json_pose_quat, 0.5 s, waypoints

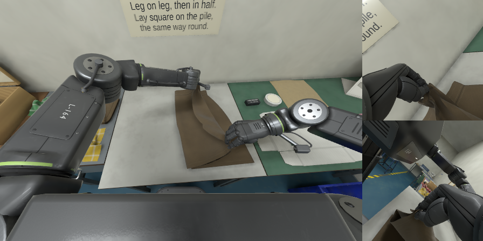R 277 -162 962, -5 40 -92, -12 91 40, 0, tips 13 30 104, 18 40 105, 3 40 106, -11 39 102, -23 40 92. L 664 -84 902, 34 -9 -94, -91 23 -35, 0, tips 17 -41 102, 18 -49 107, 5 -37 103, -10 -38 102, -23 -40 92. Base. Head 0 56. Camera 124 -2 1336, 56 0 -83, 0 -100 0
{"right": {"position": [0.277, -0.162, 0.962], "rotation": [0.013, 0.066, -0.977, -0.204], "gripper": 0.000, "thumb": [0.013, 0.030, 0.104], "index": [0.018, 0.040, 0.105], "middle": [0.003, 0.040, 0.106], "ring": [-0.011, 0.039, 0.102], "little": [-0.023, 0.040, 0.092]}, "left": {"position": [0.664, -0.084, 0.902], "rotation": [0.108, -0.603, 0.778, -0.139], "gripper": 0.000, "thumb": [0.017, -0.041, 0.102], "index": [0.018, -0.049, 0.107], "middle": [0.005, -0.037, 0.103], "ring": [-0.010, -0.038, 0.102], "little": [-0.023, -0.040, 0.092]}, "base": [0.000, 0.000, 0.000], "head": [-0.003, 0.978]}

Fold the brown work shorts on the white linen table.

{"right": {"position": [0.276, -0.215, 0.906], "rotation": [0.013, 0.052, -0.972, -0.229], "thumb": [0.019, 0.071, 0.078], "index": [0.014, 0.016, 0.090], "middle": [0.005, 0.026, 0.097], "ring": [-0.010, 0.039, 0.103]}, "left": {"position": [0.667, -0.119, 0.869], "rotation": [0.124, -0.590, 0.781, -0.162], "thumb": [0.020, -0.073, 0.078], "index": [0.016, -0.020, 0.091], "middle": [0.004, -0.031, 0.099]}, "head": [-0.005, 0.978]}
